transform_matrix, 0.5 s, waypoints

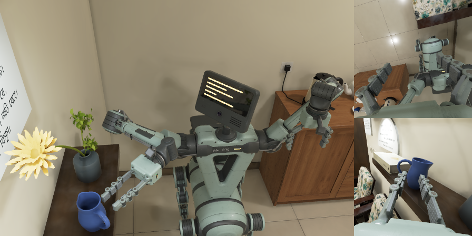R 588 -457 1318, 71 -70 -6, -70 -71 0, 35. L 355 215 1244, 0 0 -100, 0 -100 0, 116. Camera 1180 -340 2049, -79 8 -61, 10 100 0
right matrix: 0.040 -0.700 0.713 0.588 -0.040 -0.714 -0.699 -0.457 0.998 0.000 -0.056 1.318; gripper: 0.035
left matrix: 1.000 0.000 -0.002 0.355 0.000 -1.000 0.002 0.215 -0.002 -0.002 -1.000 1.244; gripper: 0.116

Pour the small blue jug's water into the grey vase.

right matrix: -0.003 -0.695 0.719 0.575 0.004 -0.719 -0.695 -0.472 1.000 0.001 0.004 1.318; gripper: 0.088
left matrix: 1.000 0.000 -0.002 0.356 0.000 -1.000 0.003 0.215 -0.002 -0.003 -1.000 1.244
